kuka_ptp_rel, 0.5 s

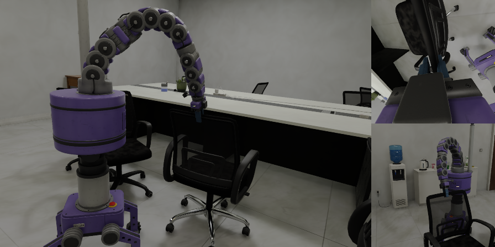R joints 1 16 10 26 17 6 9, 580 4 866, 24 26 -94, -63 -69 -35, 21. Torso joints 102. Base. Camera 173 -1237 1182, 24 93 -26, 97 -24 5

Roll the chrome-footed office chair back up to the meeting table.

PTP_REL {A1 0.10, A2 -0.02, A3 0.08, A4 0.02, A5 -0.08, A6 0.00, A7 -0.13}
GRIP(0.0)
SET_base({forward 44.6, left 53.6, turn_left 0.02})
